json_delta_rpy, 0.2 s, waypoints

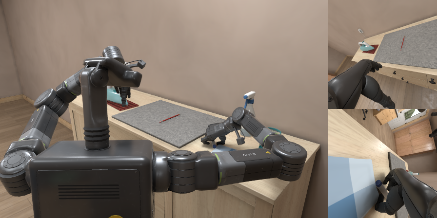R 525 -403 0, 50 -3 -87, 6 100 0, 18, tips 17 24 107, 17 70 108, 6 43 74, -10 40 66, -21 39 60. L 504 -8 236, 0 0 -100, -100 0 0, 96, tips 15 12 123, 21 -106 124, 4 -106 125, -13 -107 122, -28 -104 102. Camera -501 -185 566, 94 1 -35, 1 -100 -2

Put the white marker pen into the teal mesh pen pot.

{"right": {"position": {"x": 0.2, "y": -0.1, "z": 0.0}, "grip": 0.12, "thumb": {"thumb_x": 0.0, "thumb_y": 5.0, "thumb_z": 0.0}, "index": {"index_x": 0.0, "index_y": -5.0, "index_z": 0.0}, "middle": {"middle_x": -0.1, "middle_y": 0.2, "middle_z": -0.5}, "ring": {"ring_x": 0.0, "ring_y": -0.3, "ring_z": 0.1}, "little": {"little_x": 0.3, "little_y": 0.0, "little_z": 0.1}}, "left": {"position": {"x": 0.2, "y": 0.1, "z": -0.1}}}
